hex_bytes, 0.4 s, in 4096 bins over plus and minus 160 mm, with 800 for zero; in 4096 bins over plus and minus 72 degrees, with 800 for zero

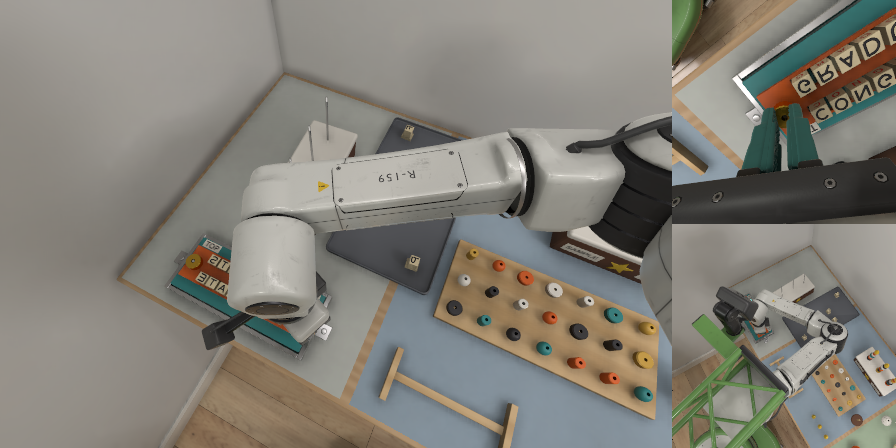R -56 497 85, 0 100 0, -66 0 75, 13. Base. Head 11 64. Camera 1352, 0 90 43, 100 0 0

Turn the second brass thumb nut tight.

8008068027FB800D56DD7800800800800800
